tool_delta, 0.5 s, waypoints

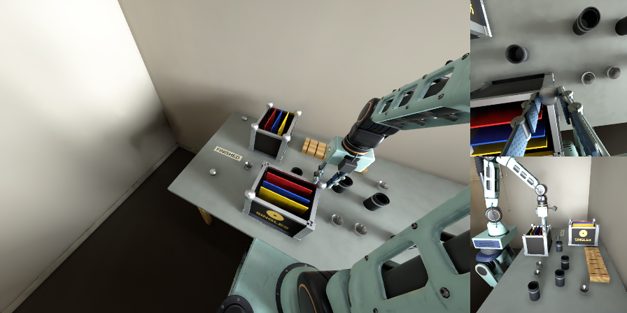R 317 495 277, 0 100 0, 93 0 -36, 35. Base. Head 28 52. Camera 698, 0 79 62, 100 0 0

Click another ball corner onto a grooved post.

R500500518500501500465 B500500500
